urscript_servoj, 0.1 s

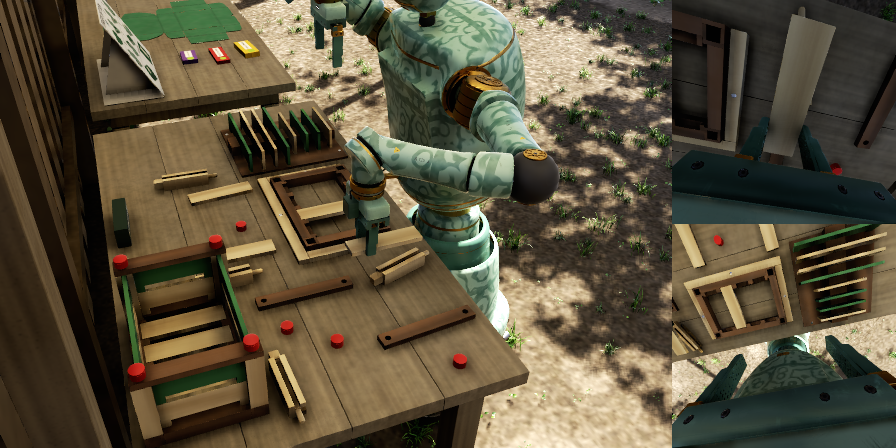R joints 140 21 -80 109 -92 123 -129, 345 -47 326, 0 0 -100, 0 -100 0, 110. L joints 115 80 -101 126 126 -108 -99, 410 359 82, 0 1 -100, -1 100 1, 41. Torso joints 217. Base. Camera 819 1300 869, -28 -76 -59, -94 34 0
servoj([2.4507, 0.3751, -1.3919, 1.9021, -1.6072, 2.1479, -2.2446]) # right
rq_move(0) # right
servoj([2.0062, 1.3914, -1.7678, 2.1943, 2.1933, -1.8828, -1.7295]) # left
rq_move(160) # left
set_torso([0.217])
set_base([0.000, 0.000, 0.0000])

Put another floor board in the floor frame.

servoj([2.4497, 0.3764, -1.3908, 1.9037, -1.6069, 2.1467, -2.2434]) # right
servoj([2.0067, 1.2398, -1.7749, 2.2114, 2.1912, -1.8379, -1.5865]) # left
rq_move(183) # left
